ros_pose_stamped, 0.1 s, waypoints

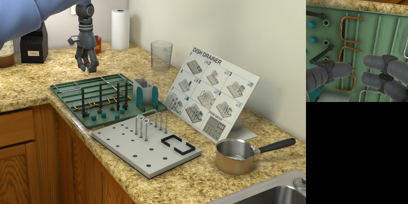R 757 34 160, -1 -6 -100, 34 94 -6, 15, tips 0 -19 158, 15 18 160, -15 18 160. Base. Camera -488 -1189 839, 74 52 -43, 59 -81 4
pose: {position: {x: 0.7574, y: 0.0339, z: 0.1604}, orientation: {x: -0.174, y: -0.984, z: 0.032, w: 0.002}}
gripper: {position: 0.0146}
thumb: {thumb_x: 0.0000, thumb_y: -0.0192, thumb_z: 0.1584}
index: {index_x: 0.0152, index_y: 0.0179, index_z: 0.1602}
middle: {middle_x: -0.0152, middle_y: 0.0180, middle_z: 0.1600}
base: {forward: 0.0000, left: 0.0000, turn_left: 0.000}

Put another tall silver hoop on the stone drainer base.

pose: {position: {x: 0.7705, y: 0.1076, z: 0.1478}, orientation: {x: -0.175, y: -0.984, z: 0.024, w: -0.002}}
thumb: {thumb_x: 0.0000, thumb_y: -0.0188, thumb_z: 0.1579}
index: {index_x: 0.0152, index_y: 0.0178, index_z: 0.1602}
middle: {middle_x: -0.0152, middle_y: 0.0171, middle_z: 0.1601}
base: {forward: 0.0001, left: 0.0001, turn_left: 0.001}
